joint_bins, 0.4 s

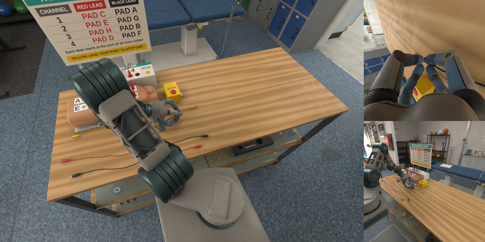R joints -56 28 38 125 57 25 -48, 477 13 872, 12 -79 -60, 64 52 -57, 15, tips 0 -16 156, 18 0 156, 0 18 157, -13 0 155. Torso joints 565. Base. Head -18 56. Camera 8 141 1525, 53 -17 -83, -31 -95 0

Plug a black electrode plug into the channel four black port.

128 128 126 129 128 128 128 0 128 128 128 127 128 128 128 126 128 129 128 128 128 128 128 128 128 128
